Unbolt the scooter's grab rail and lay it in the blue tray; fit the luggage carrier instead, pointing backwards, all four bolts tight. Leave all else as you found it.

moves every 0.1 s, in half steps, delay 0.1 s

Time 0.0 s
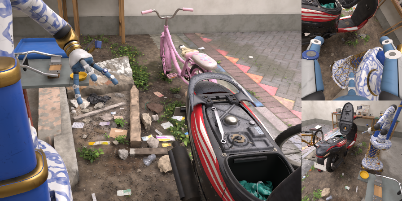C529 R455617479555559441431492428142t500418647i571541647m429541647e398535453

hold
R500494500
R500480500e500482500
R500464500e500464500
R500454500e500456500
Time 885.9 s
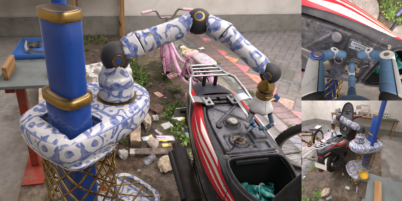C529 R609669499500600507504507400029t500477633i519511632m481511633e545572532

R465500490500504500500t500503498
R458500491500506500500t500504498
R455500491500506500500
R454500492500506500500
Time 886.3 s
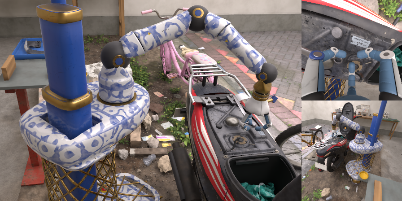C529 R604669499501600507496507400029t500477633i519511632m481511633e543569534

R452500494500506500500
R451500495498506501500t500505498
R449500496498506501500
R448500498501506502500
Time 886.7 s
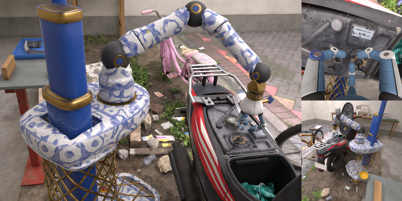C529 R599669499501600506488506401030t500477633i519511632m481511633e541565536

R451500498501504502500t500506497
R459500498
R467500499500494500500
Rt500507496
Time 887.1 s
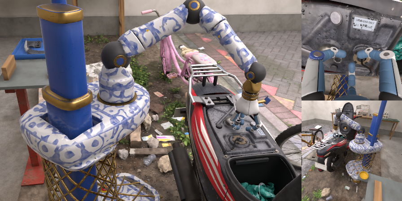C529 R596669499502600506482507402030t500476634i519511632m481511633e540563537

hold
Rt500508496
R467500499500492500500
R462500499500494500500t500508496
R460500500501496502500
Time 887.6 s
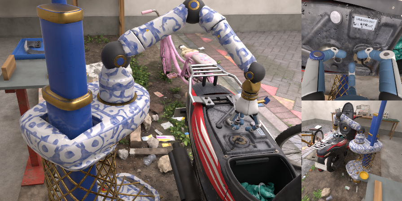C529 R595669499502600506480506402029t500477633i519511632m481511633e539563538

R460500500501496502500t500508495
R460500500500496500500
R459500501502496499500
R459500501502496499500t500508495
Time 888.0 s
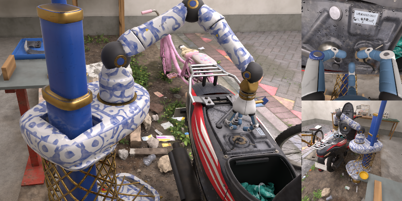C529 R593669499502600506476507403029t500477633i519511632m481511633e539562538

R457500503t500509495
R457500503500494500500
R457500503500494500500
R456500504501494502500
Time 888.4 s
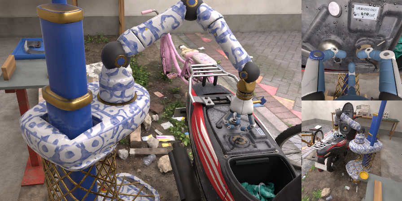C529 R591669499502600506473506404029t500477633i519511632m481511633e538561539

R456500504501494502500
Rt500510495
R466500503502490499500
hold
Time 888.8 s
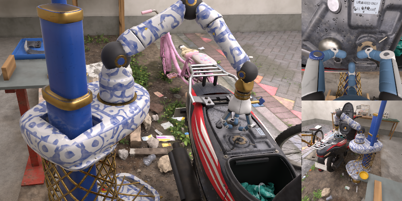C529 R589669499502600506471506405029t500477633i519511632m481511633e537560539

hold
R464500505500492500500
R460500506
R458500507500492500500
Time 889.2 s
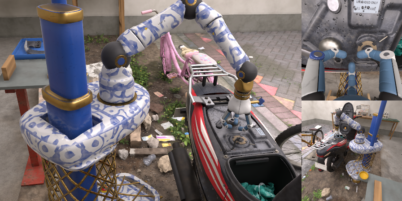C529 R588669500502600506469506405029t500478633i519511632m481511633e537560540

R460500506502492499500
R463500506
Rt500509494
hold
hold
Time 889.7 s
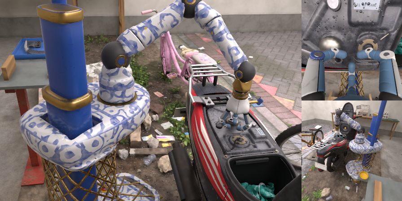C529 R588669500502600506468507406029t500478632i519511632m481511633e536559540

R473500502500486500500t500509495
R482500500500482500500
R493500498502478499500
R505498496502476499500
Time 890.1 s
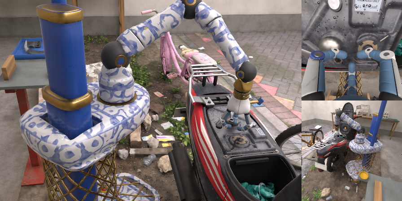C529 R589670500501600506473506404028t500480632i519511632m481511633e537560539

R515498493502476499500
R522498492500478497500t500506497
R526498493500482497500t500502499
R529500496500484497500t500499500
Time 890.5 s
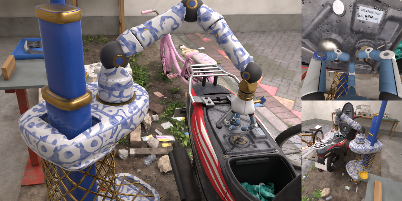C529 R593669499500600506486506401023t500486628i519511632m481511633e539563537

R528500499502488499500t500496502
R523498499500490500500t500494503
R514492498t500494503
R506484500t500496502
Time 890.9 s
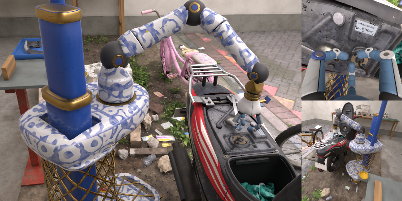C529 R598668498500600506494506400028t500480631i519511632m481511633e541565535

R500474500e492490507
R498470501t500498501m499500500
R501478510
R501484520
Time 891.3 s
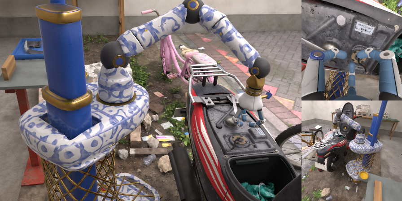C529 R598664499500600507493507400029t500478633i519511632m481511633e540563536

R500482537
R499478554
R499476567503500500500
R500474577507502499500
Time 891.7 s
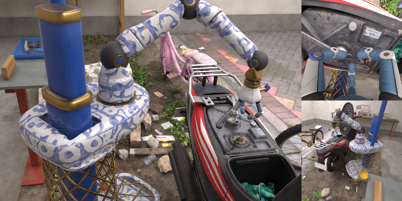C529 R598659510500600507494507400030t500477633i519511632m480511633e536560542

R501480581511502498500
R501488584517504498500
R502494585523504499500
R503498582524506497500
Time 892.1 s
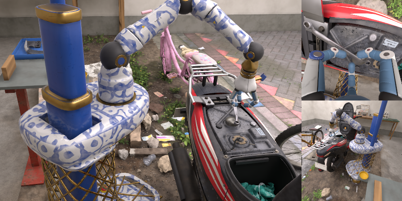C529 R599656531502598521491521403030t500477633i519511632m480511633e532556545

R503500574523506499500e497498505
R503502564520504499500e498500504
R502502546516502497500
R501500528511502498500
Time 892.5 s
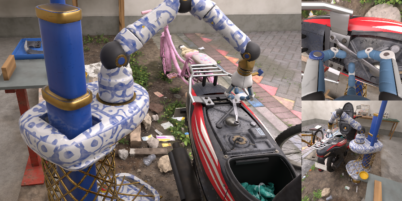C529 R599656543504594532489533406030t500477633i519511632m480511633e531556546

R501500513
hold
hold
hold
hold
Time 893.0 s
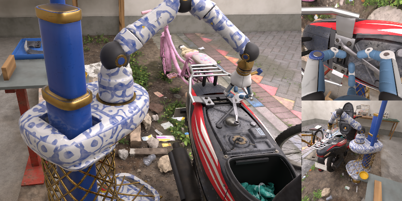C529 R599656544505594535488535407030t500477633i519511632m480511633e531556546

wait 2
R497506500500502500500
R494512502
R493520504500504500500
R491526502500504500500
R494526500500504500500
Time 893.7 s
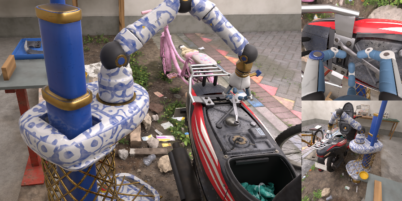C529 R598661545505594535486535407030t500477633i519511632m480511633e532556546

R497520500
R500516500
R500512500
R500506500
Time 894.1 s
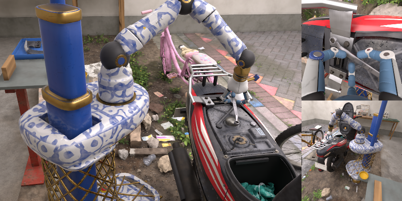C529 R598664545506594535485535408030t500477632i519511632m480511633e533558546

hold
Rt500502501i498499500m502499500
Rt500508501i496498500m504498500
Rt500510501m504498500
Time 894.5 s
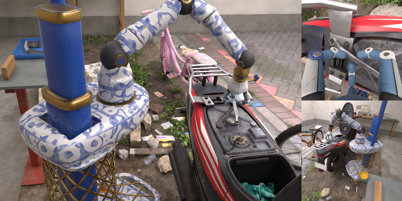C529 R598664545506594535485535408028t500478632i519511632m481511633e533558546

Rt500504501i496497500m504498500
Rt500502501i496497500m504498500
Rt500502501i500500499m504497500
Rt500502501i501501500
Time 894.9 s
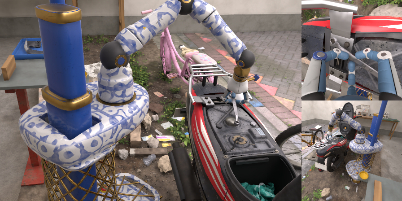C529 R598664545506594535485535408019t500483632i516508633m486508633e533558546

Rt500503501m502499500
Rm501500500
Rt500503501
Rt500499500i499500499
Rt500501499i495498497m505498497
Rt500504498i492496495m508496495
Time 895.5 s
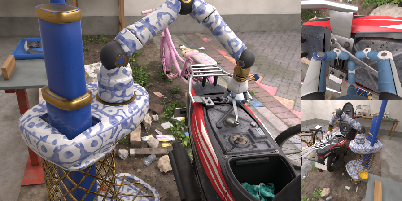C529 R598664545506594535485535408018t500483631i516509633m487507633e533558546

Rt500506498i491495495m510495494
hold
hold
Rm508497495
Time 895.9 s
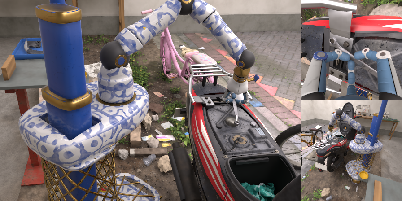C529 R598664545506594535485535408011t500488628i515506631m489504631e533558546

hold
hold
R500498500497500500500
R499492498493500501500
R499490498491500502500
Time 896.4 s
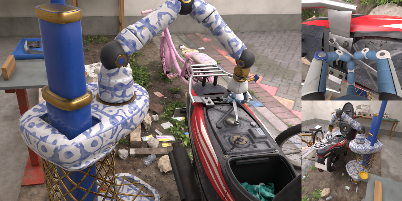C529 R598664545506594532485533407010t500489629i514505631m489503631e532558547

R499492498494500502500
R500494500496500501500
R501494502
R500492500
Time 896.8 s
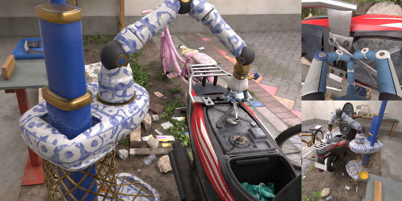C529 R598662545505596529485529406009t500489629i514505631m489503631e531557549

R500492497
R499492498497500500500
R500490500
R500488500497500500500
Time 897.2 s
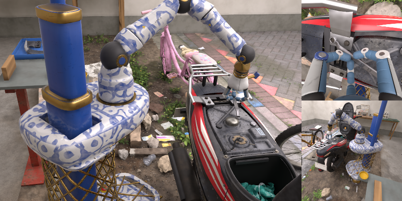C529 R598661545505596528485528405010t500489629i515504631m489503632e530557549

hold
R499494498
R499498498
hold
hold
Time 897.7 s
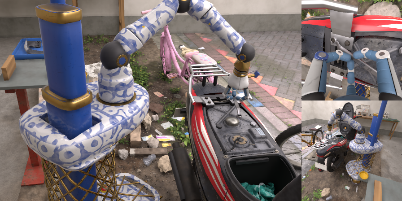C529 R598661545505596527485527405010t500489629i515504631m489503632e530557550

R500498500
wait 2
R499492498498500501500
R499484498496500501500
R499478498493500501500
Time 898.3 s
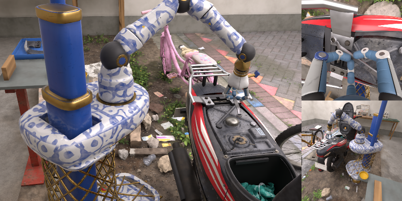C529 R598660545504597526485526405010t500489629i515505632m489504633e530557550

R500476500490500501500t500499500
R502474499490500501500t500498504i495501499m500503499
R498480501493500501500m496504503
R500492503i502502503
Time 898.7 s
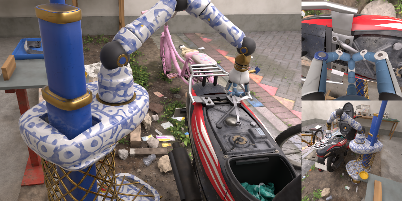C529 R598655545503598519485520403009t500487632i510506632m490506632e527555553

R500496500
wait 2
Rt500499500i501500500m499500500
Rt500494500i506503500m494503500
Rt500490500i508505500m491505500
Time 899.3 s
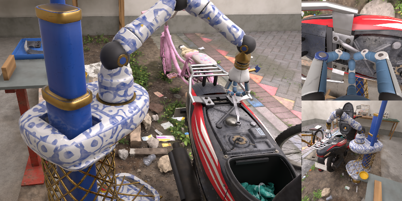C529 R598655545503598519484520403012t500486633i512507632m489507633e527555553

Rt500492500
hold
Ri502501500
R500500500
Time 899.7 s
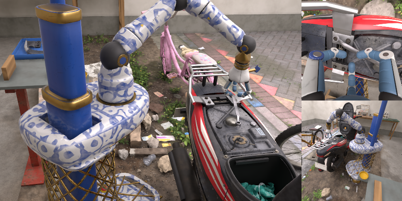C529 R598655545503598519484520403030t500477633i519511632m480512633e527555553

R500500500503500500500
R502502499507500499500
R503502495513500497500
R503502495519500497500
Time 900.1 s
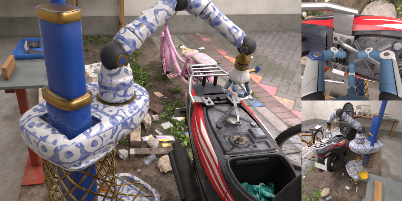C529 R598656545504597524485525404030t500477633i520512632m480512633e528555550

R503502497519500497500
R504502499516500497500
hold
hold
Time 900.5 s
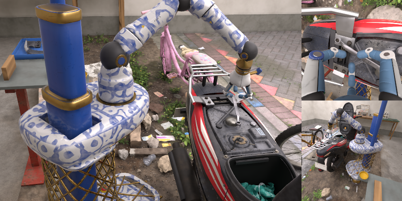C529 R599656544506594534485535407030t500477633i520512632m480512633e530554545

hold
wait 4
R500506500
R498514501501498502500
R497522503501496502500
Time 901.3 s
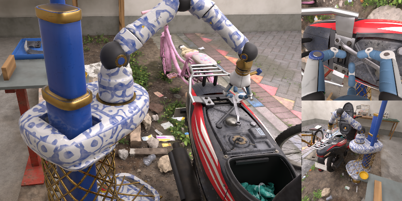C529 R599657545505594535486535407030t500477633i520512632m480512633e531555545

R497528503500494500500
R498528501
R500524500
R500516500
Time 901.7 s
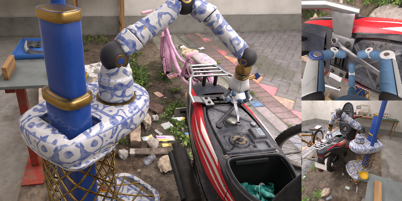C529 R598663545504594535488535407030t500477633i520512632m480512633e533558545

R500510500
hold
hold
R499504498500500500500t500503500i498499500m503498500
Rt500505500i496498500m504497500
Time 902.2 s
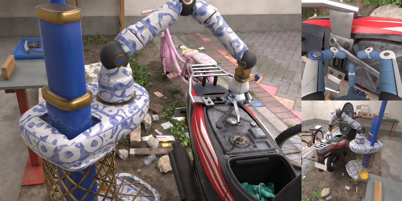C529 R599664545505593535488536407030t500477632i520512632m480512633e534558545

Rm504497500
Ri496497500m505497500
Rt500503501i496497500m505498500
Ri501500500m504498500
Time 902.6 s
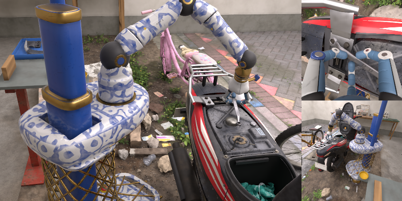C529 R599664545505593535488536407021t500480632i516509633m485508633e534558545

Rt500503501i501501500
R498506501t500503501m500500499
Rt500503501
Rt500504501
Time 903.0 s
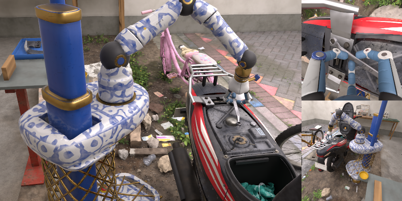C529 R599664545505593536488536407019t500483632i517510633m487508632e534558545

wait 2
Rt500499501i498499499m501500500
Rt500501500i495497497m504498498
Rt500503499i491495495m507496496
Rt500505498i490495494m509495494
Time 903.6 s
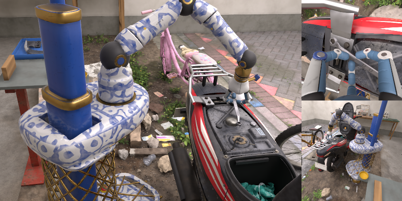C529 R599664545505593535488536407015t500485631i515508632m488506632e534558545

Ri492496495
Ri492497495
hold
Ri492498496m507498496
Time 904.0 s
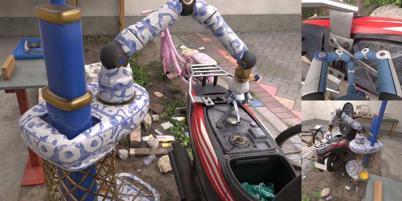C529 R599664545505593535488536407010t500489628i514506631m489504631e534558545

hold
R498502501
R499496498496500501500
R499488496493500501500
R499486496493500501500
R500490497493500501500
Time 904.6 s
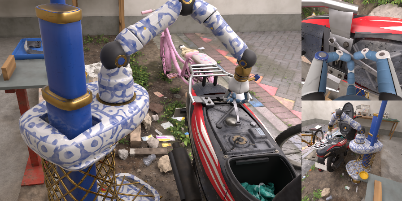C529 R598663544504595532488533406010t500489629i514505631m489504631e532558546

R500494503t500498502i496500498m504500498
R500496506497500500500t500497503i497501499m503501499
R500494500
R500494497t500497502
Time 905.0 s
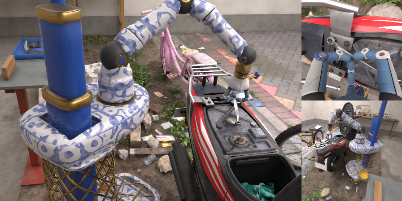C529 R598662545504596529488530405011t500488630i514507632m488505632e532557548

R500492497498500501500
R501490502497500500500
R501486504494500500500
R500484503491500502500
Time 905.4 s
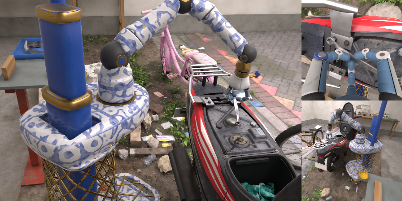C529 R598660544504596528488528405012t500487630i514507632m488505632e531556549

R500484503489500502500
R500484503490500501500
R500484503493500501500
R500486500493500501500
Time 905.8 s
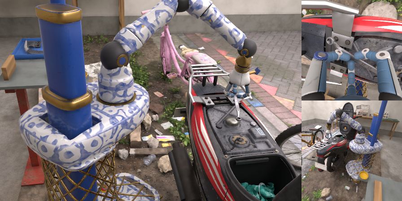C529 R598657545503598521488522403012t500487630i514507632m488505632e528556551

R500492500
hold
hold
R498498494
